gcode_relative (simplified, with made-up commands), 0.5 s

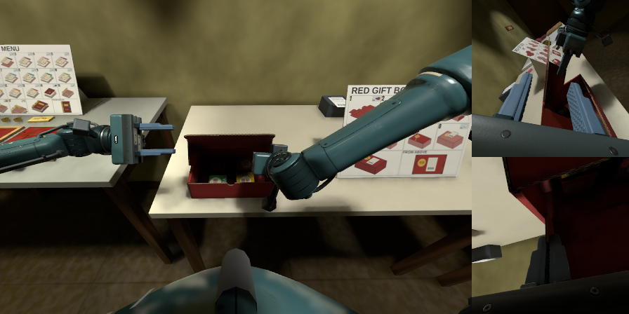R 474 -93 127, 82 0 -57, 3 100 5, 2. L 443 157 216, 3 -100 -1, -64 -1 -77, 44. Base. Head 0 42. Camera 113 0 457, 74 0 -67, 0 -100 0

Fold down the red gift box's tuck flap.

T1 G91 G1 X0.0 Y0.0 Z0.0 A0.0 B0.0 C0.0 S0.0
T2 G91 G1 X1.5 Y-35.1 Z0.8 A0.0 B1.5 C0.5 S25.4
